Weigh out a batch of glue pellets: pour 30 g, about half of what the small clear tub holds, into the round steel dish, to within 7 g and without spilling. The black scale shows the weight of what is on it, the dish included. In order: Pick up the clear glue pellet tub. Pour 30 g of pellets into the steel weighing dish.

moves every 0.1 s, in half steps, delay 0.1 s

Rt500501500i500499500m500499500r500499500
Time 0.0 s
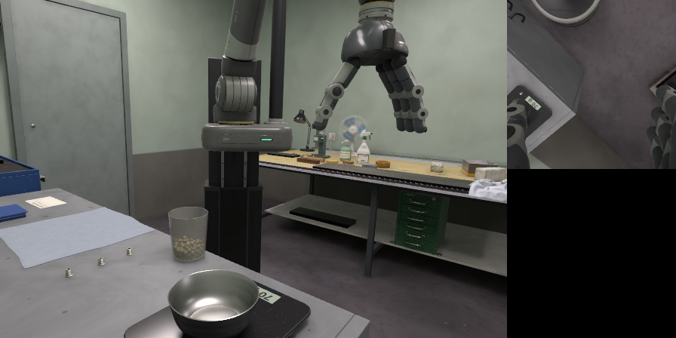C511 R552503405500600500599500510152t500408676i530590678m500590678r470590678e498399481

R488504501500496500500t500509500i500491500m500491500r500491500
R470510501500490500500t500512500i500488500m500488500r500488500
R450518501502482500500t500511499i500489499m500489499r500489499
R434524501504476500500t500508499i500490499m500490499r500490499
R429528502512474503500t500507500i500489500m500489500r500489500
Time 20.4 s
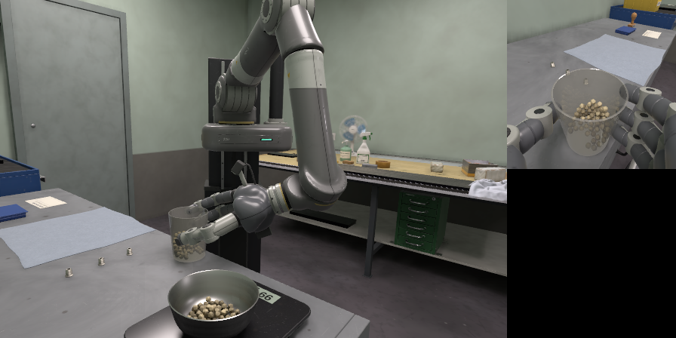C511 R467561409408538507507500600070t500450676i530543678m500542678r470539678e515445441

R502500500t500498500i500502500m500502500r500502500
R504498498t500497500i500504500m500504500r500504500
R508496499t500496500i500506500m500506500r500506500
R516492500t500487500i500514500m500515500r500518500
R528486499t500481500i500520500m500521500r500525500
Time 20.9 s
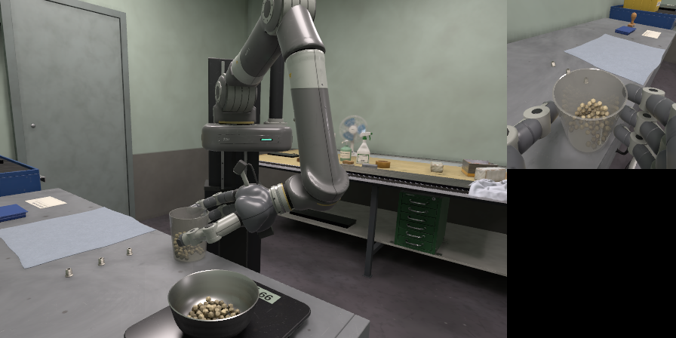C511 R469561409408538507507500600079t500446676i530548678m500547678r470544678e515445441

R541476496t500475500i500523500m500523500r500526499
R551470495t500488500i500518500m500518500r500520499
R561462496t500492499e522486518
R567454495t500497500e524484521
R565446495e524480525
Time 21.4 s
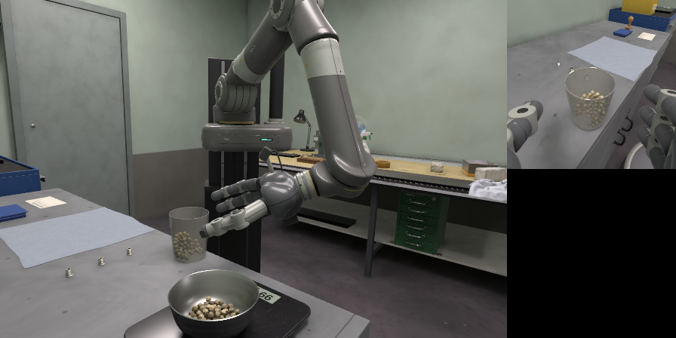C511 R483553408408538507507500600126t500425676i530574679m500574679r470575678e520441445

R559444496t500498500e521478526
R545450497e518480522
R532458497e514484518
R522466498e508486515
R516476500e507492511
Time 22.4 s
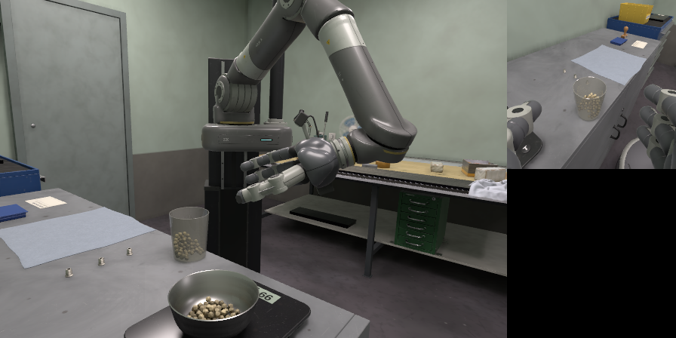C511 R497537407408538507507500600129t500423676i530575679m500575679r470575678e526434453

hold
hold
hold
hold
hold
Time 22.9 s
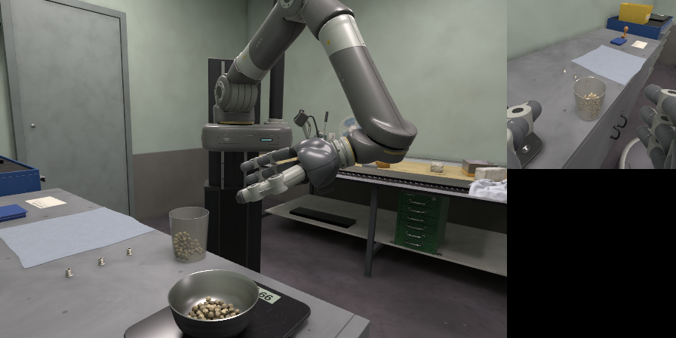C511 R497537407408537507507500600129t500423676i530575679m500575679r470575678e526434453

hold
hold
hold
hold
hold
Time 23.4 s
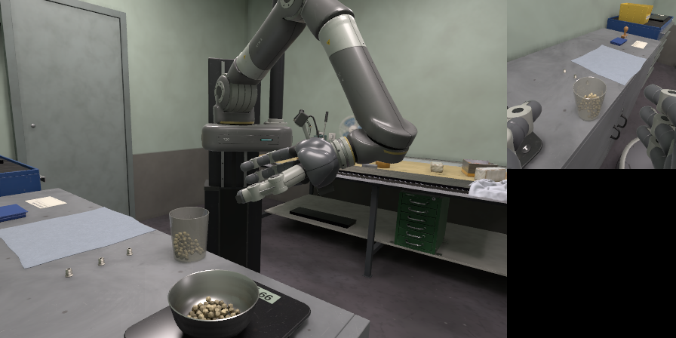C511 R497537407408537507507500600129t500423676i530575679m500575679r470575678e526434453

done
